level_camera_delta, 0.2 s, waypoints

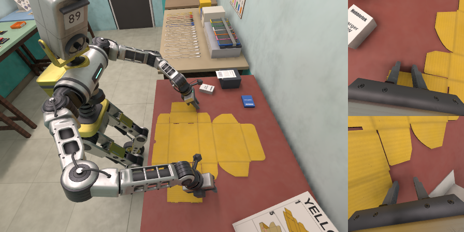R 94 706 193, 47 88 -1, 88 -47 -2, 39. L 90 715 674, 47 88 -1, -3 0 -100, 30. Base. Camera 731, -5 77 64, 100 7 0

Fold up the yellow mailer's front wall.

R480501500500500500501 L478503500500500501500 B500500500
